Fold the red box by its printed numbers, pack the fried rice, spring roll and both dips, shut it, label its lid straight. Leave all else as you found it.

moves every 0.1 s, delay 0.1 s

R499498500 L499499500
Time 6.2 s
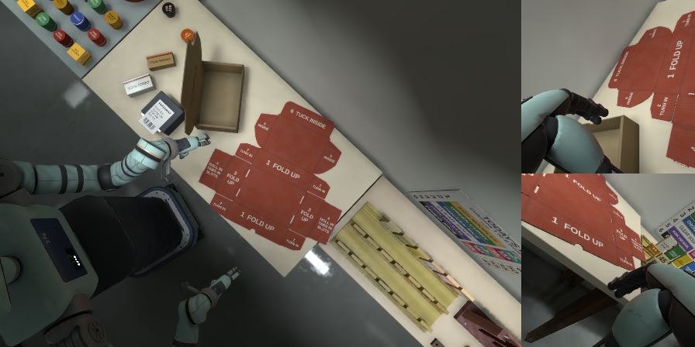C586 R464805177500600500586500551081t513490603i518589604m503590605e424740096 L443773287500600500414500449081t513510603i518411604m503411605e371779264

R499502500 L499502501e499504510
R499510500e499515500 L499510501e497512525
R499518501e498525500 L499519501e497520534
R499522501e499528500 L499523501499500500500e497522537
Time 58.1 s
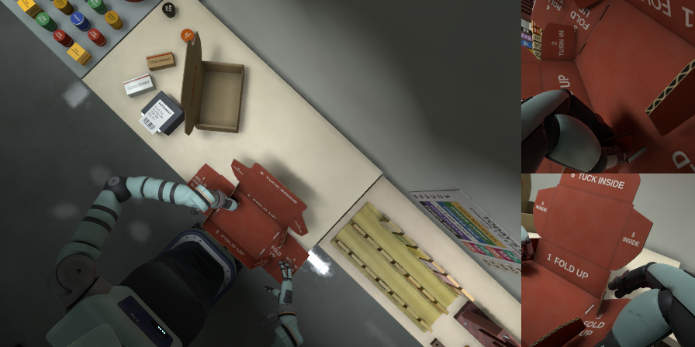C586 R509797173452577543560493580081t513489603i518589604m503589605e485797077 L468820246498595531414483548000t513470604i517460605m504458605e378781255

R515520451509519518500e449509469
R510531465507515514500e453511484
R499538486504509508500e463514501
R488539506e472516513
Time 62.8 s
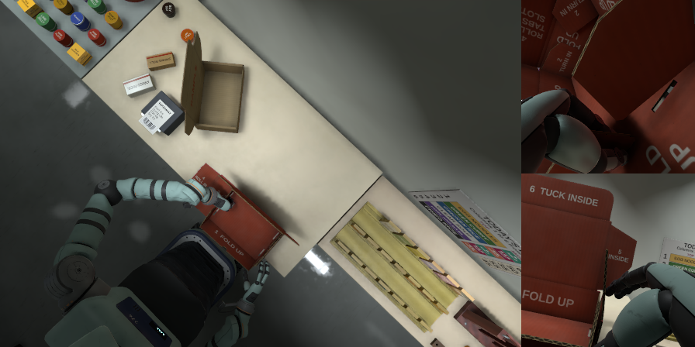C586 R490808184501562579571445543074t513494604i517577606m503584605e428809085 L465825245517595525422497562000t512472604i516462604m504460604e369785252

R501498503498501501500t500513500m500488500e502501502
R501498503499501500500t500499500i501496500m500490500e501500501
R500499503500501500500i501496500m500495500e501501500
R500499504500501500500t500503500i501498500m500501500e501501500
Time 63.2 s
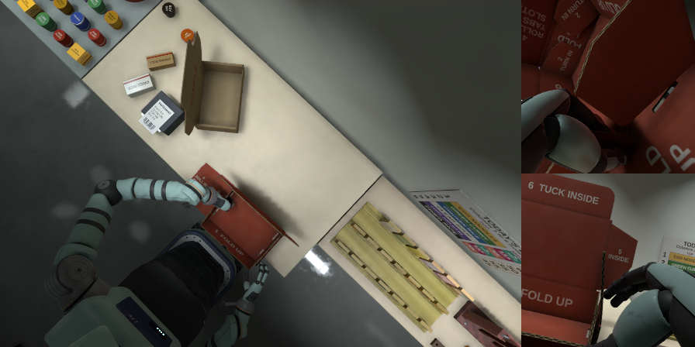C586 R491807184502562578573446542061t513499604i517573605m503572605e428809085 L465825245517595525422497562000t512472604i516462604m504460604e369785252

R501499504500502500500t500510500i501496500m500501500e501501501
Rt500515500i500494500m500499500e501500501
R501498503500501499500t500514500i500493500m500497500
R501498503500502499500e501501501
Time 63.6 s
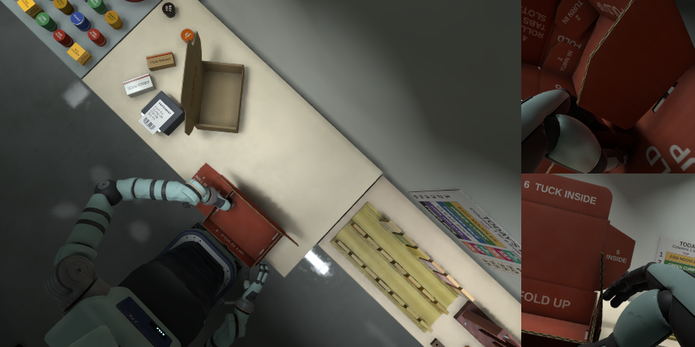C586 R491807185504562578573445540051t513508605i517570605m503572605e428809086 L465825245517595525422497562000t512472604i516462604m504460604e369785252

R501499503t501510499i501491499m500495499e502501500
R501499504501502500500t500505500i501494500e499500502
R501499504501502499500i501494500m500496500e496499504
R501500503501502499500t500502500m500497500
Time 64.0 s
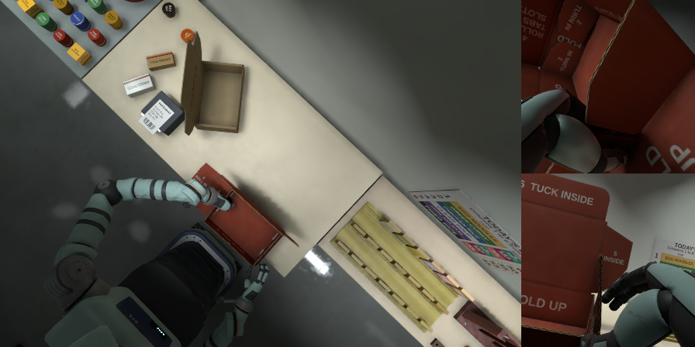C586 R492807186507561579574444537039t513515604i517566605m503567604e428809086 L465825245517595525422497562000t512472604i516462604m504460604e369785252

R501500503501502499500t500501500
R501500504501502498500
R501499504502503498500
R501500504502503498500t500500499
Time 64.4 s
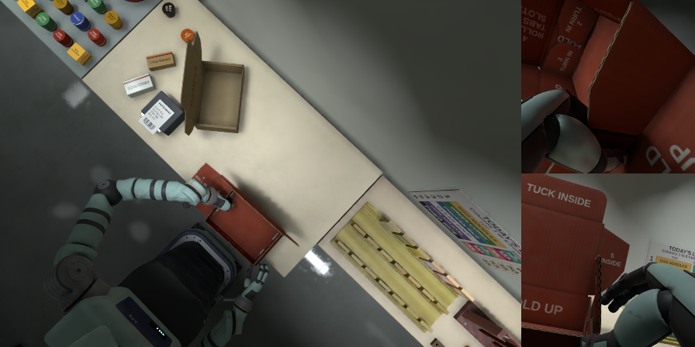C586 R492806186512559580574441532037t513515605i517563605m503565605e425808088 L465825245517595525422497562000t512472604i516462604m504460604e369785252

R501500504502503498500
R501500504502503498500e498500501
R501500504503503498500
R501500504503503497500
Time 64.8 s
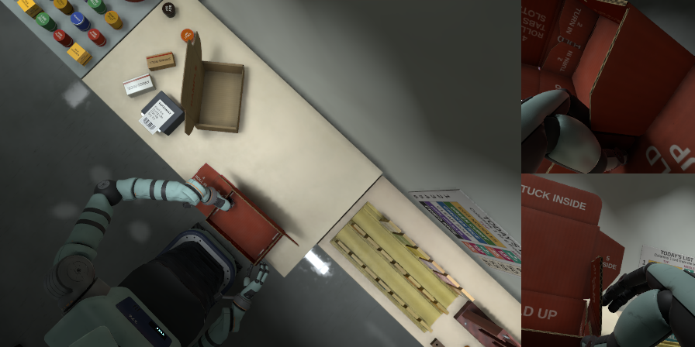C586 R493806187518555582574437526037t512514604i517562605m503565605e423808089 L465825245517595525422497562000t512472604i516462604m504460604e369785252

R501500504503503497500t500500501
Rm500500501
Ri500501500
hold
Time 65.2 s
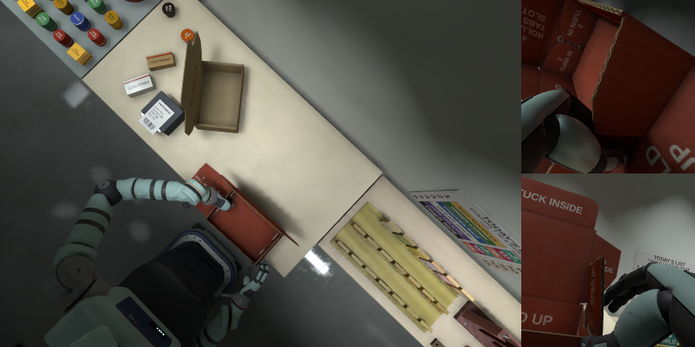C586 R493806187522552583572435522037t512514605i517562605m503565605e421808090 L465825245517595525422497562000t512472604i516462604m504460604e369785252

hold
R500500504497493498500t501500500 L497512502500504495500
R499499506494486495500t501498500i501503501m500502500 L496511502501507490500
R498499507492484494500t501495500i501506501m500504500 L497511502502508488500
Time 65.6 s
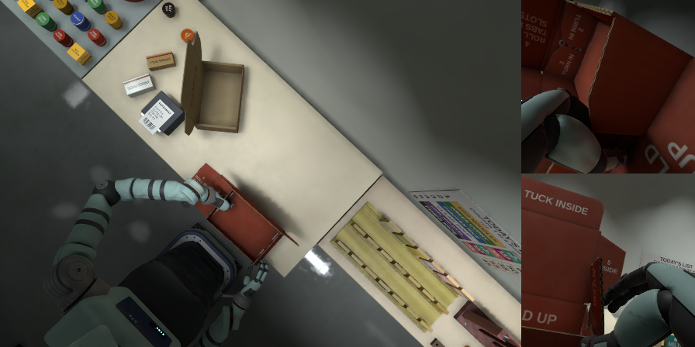C586 R492806188517554582569434529038t512514605i517564605m503565606e425808088 L464825245524594525424502565000t512471604i516461604m504459604e367786252

R498499508492483495500t500495500m500505500e559500478 L498511501504508487500
R498500508492482497500t500496500i501504500e566495479 L497512499514503486500
R499500508492482498500t500497500i501502500e568489483 L498512497522498485500e480528469
R499500507492482499500 L499511499516498491500e487522475
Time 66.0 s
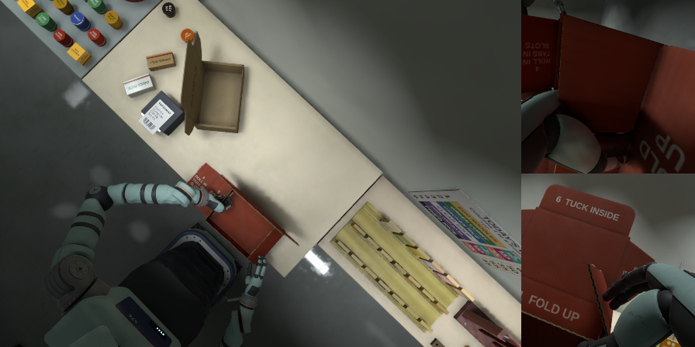C586 R491806190498564577552435555050t513508605i517571606m503570606e456807076 L464825245546579540429505571000t512472605i516461604m504460604e357793244

R499501506491482500500i502500500
R499501506491482500500t500501500 L499512501503500498500
R499500507492482499500i502498500
R498500507490484499500i501500500
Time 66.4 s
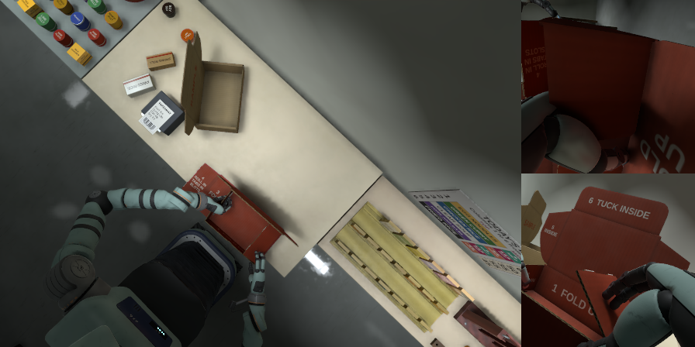C586 R490807192479572566535442574051t513507605i519572606m503570605e485795074 L464825245546579542429503571000t512472605i516461604m504460604e357794244

R498501506486487499500t500505500i499498500m500497500
R497502506484489499500t500509500i499495500m500496500
R497502507483490500500t500511499i499494500m501495500
R498502506482492500500t500508499i499496500m501496500
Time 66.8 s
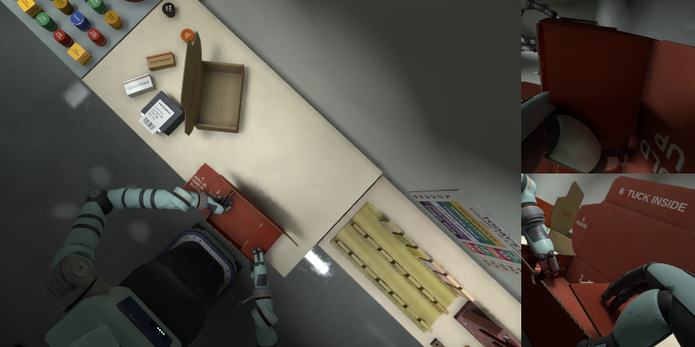C586 R489808194470585544520461590045t513511605i518567606m503569605e504783081 L464825245545579541429503571000t512472605i516461604m504460604e357794244

R499503506482494500500t500507499i500497499m501495499
R499503506481496501500t500504500i500499500m500495500
R499502505480498501500t500503500 L499510500
R498498505476501504500t499502500i500502500
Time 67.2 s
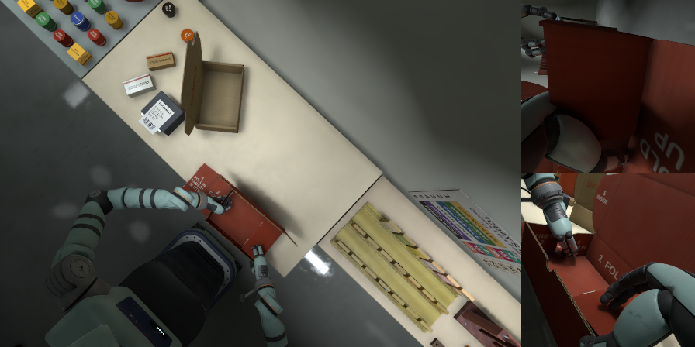C586 R489810194468593520515484598040t513513604i518565605m504566605e511777089 L464825245545579541429503571000t513472605i516461604m504460603e357794244

R499495504472503507500t499501500m500498500
R501495504473498504500
R503495505477490499500t500497500i500503500m499503500
R504497504486480493500t500495500i500504500m499505500
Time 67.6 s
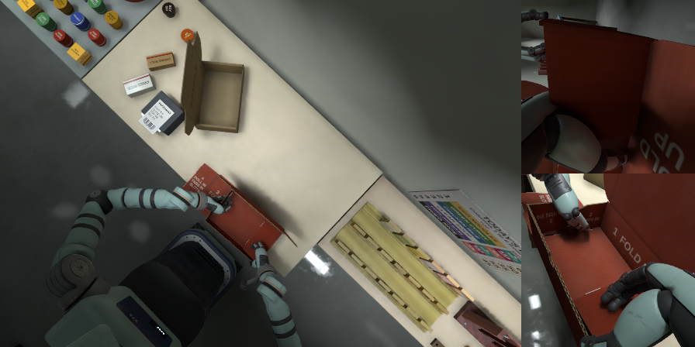C586 R489808195464591479510527596040t513514605i518567605m504566605e521764111 L464825245545579541429503571000t513472605i516461604m504460603e357794244

R505499503496474489500t500495500i500503500m499506500
R505501502503472488500m499506501
R504502501508472488500m499506501
R504503500513474489500m498505501
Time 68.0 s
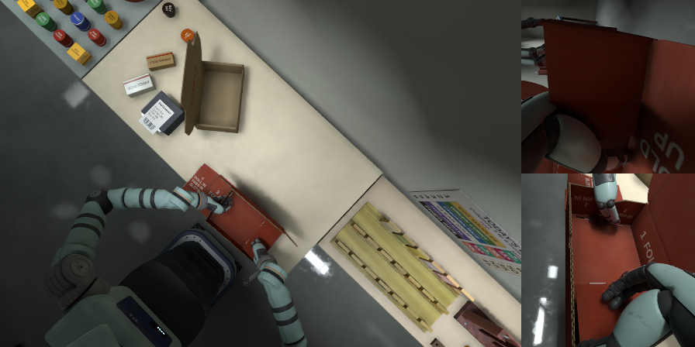C586 R492808196491595471476527593048t513509605i518570605m504569605e521763117 L464825245545579541429503571000t513472605i516461604m504460603e357794244

R504504499518476491500e494519481
R504506498522478494500
R504508498522481498500
R503505499514489499500
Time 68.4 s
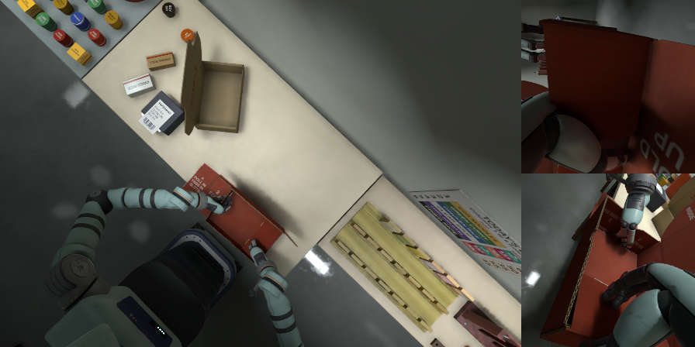C586 R494811196506600500447503585050t513509605i518570605m502572605e518771106 L464825245545579541429503571000t513472605i516461604m504460603e357794244

R502502500m500501501
Rm501500501
R500501500500500500500m501499500
R500501500m501498500
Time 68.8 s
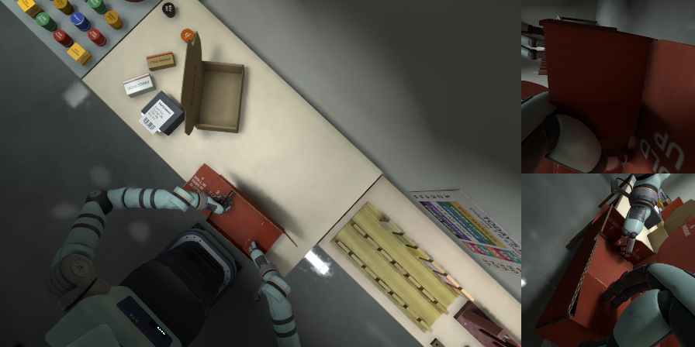C586 R495811196506600504444500583050t513509605i518570605m503573606e517772105 L464825245545579541429503571000t513472605i516461604m504460603e357794244

hold
R500501501500498499500t500503500i500497500m501497500
R500503503500487493500t500508500i500491500m500492500
R500505505500477487500t500510500i500495500m500488500
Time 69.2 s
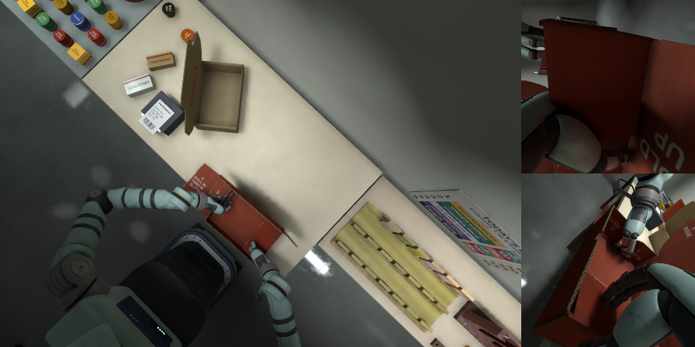C586 R495812197510599505437503578046t513511605i518568605m503570605e517772106 L464825245545579542429503571000t513472605i516461604m504460603e357794244

R500506506500482488500t500504500i500495500
R499508505499493492500t500499500i500495500m500495500
R499509505499499495500i500495500m500496500
R499511505499501495500t500507499i500497500m500499500
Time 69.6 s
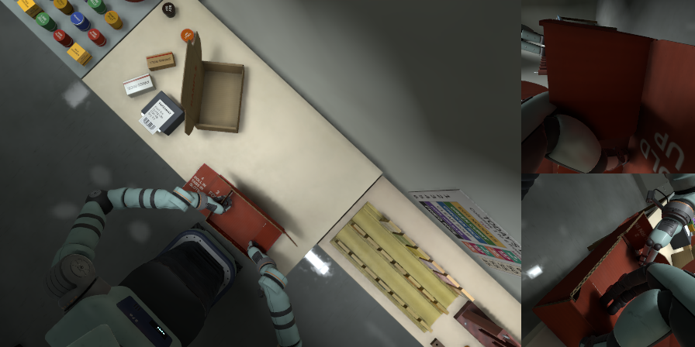C586 R495815199523597507426513566037t513512605i518562605m503561605e517772112 L464825245545579542429503571000t513472605i516461604m504460603e357794244

R501512504498502496500t501510499
R502512503497502497500t501512499m500499500
R503511503498501497500i500498499m500498499
R503508502499501498500t500512498i500497499
